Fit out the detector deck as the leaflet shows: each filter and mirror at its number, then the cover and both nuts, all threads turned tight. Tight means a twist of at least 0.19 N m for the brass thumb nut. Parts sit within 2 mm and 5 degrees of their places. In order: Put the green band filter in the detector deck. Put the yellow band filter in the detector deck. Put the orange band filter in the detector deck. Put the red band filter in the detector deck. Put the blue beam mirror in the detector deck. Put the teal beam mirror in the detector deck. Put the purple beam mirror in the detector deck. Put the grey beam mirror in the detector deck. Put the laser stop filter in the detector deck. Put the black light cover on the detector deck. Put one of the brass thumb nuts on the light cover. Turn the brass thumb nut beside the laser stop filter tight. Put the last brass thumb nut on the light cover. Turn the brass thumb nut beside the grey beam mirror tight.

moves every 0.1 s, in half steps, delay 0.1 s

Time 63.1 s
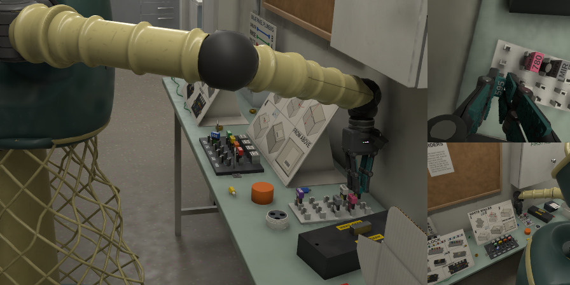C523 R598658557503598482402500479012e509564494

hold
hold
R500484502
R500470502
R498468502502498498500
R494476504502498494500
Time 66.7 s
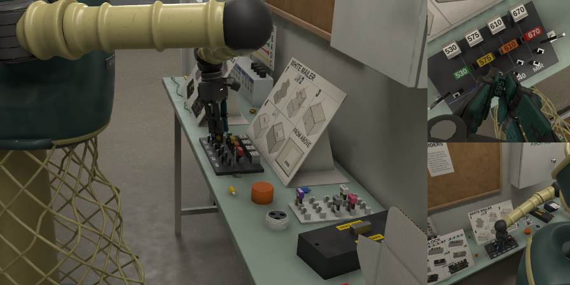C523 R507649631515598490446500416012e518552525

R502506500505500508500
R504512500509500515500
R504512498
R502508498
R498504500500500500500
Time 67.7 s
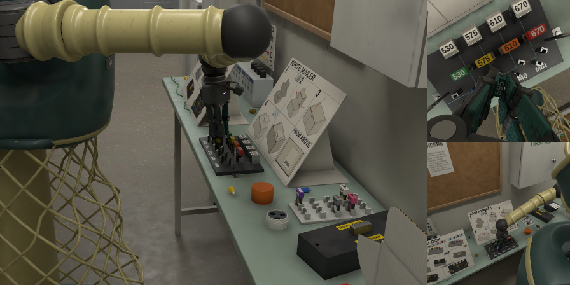C523 R508651630511599494447500415012e518555521

R500506506496500494500
R498506504498500496500
R498504502500500496500
hold
hold
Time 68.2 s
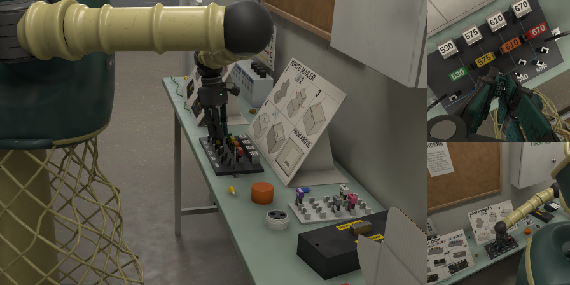C523 R507652631515598490446500416012e519554526

R500508502
R500516502
R502520502
R502516500
R500512502
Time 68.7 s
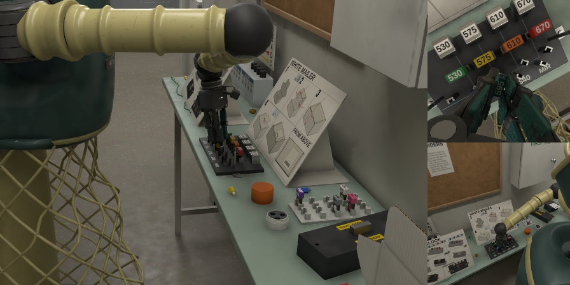C523 R507656631515598490447500416012e519556526

R500508502500500500510
R502504502500500500508
R502500500
hold
R500498500
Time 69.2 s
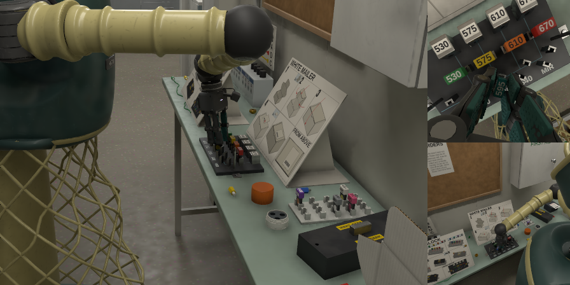C523 R507657631515598491447500415020e519557526

R500484500e498498496
R500468500
R505462490500502500500
R513466479502506498500
R527476456506512496500
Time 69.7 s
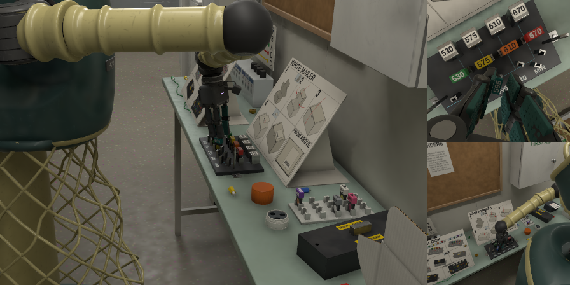C523 R508650630515598491445500416020e518554524

R544480433508516497507
R555482417510520497500
R558486411510522495500
R558490411508522497500
R558494409506524496500
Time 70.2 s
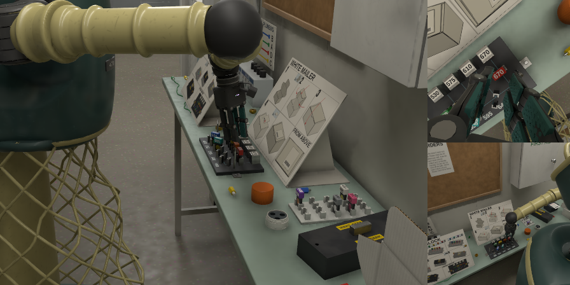C523 R521646609518598496432510427027e511550501

R558500409506524498500e457508411
R558504407506524500500e455514415
R558510407504524502500e458512429
R558512409502526504500e462510439
R558510411500526506500e465506448
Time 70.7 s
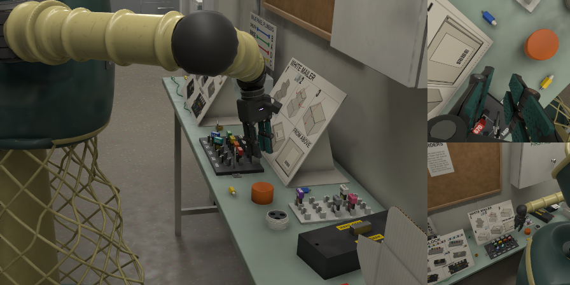C523 R539647581516599497415512448027e497553473

R556512409500526506500
R558512409498526508500
R558510409497526510500
R553510417497526510500
R545512429495522510500
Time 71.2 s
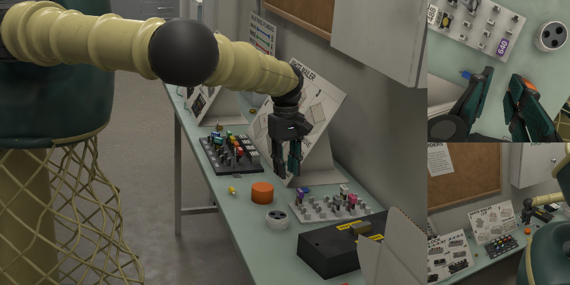C523 R554650556506600494404504471027e489554464

R531514450496516508500e495514492
R518516471498510504500e500516500
R507512488
hold
hold
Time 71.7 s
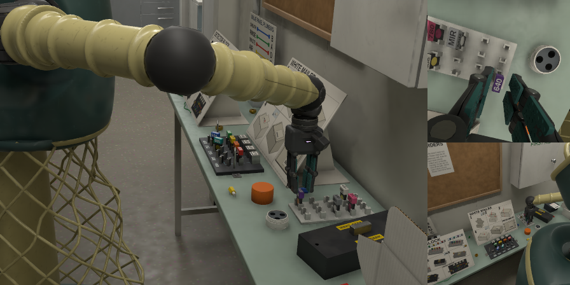C523 R559653548502600492402500479027e489556463

hold
R500508502
R502516502
R500518502
R500516502
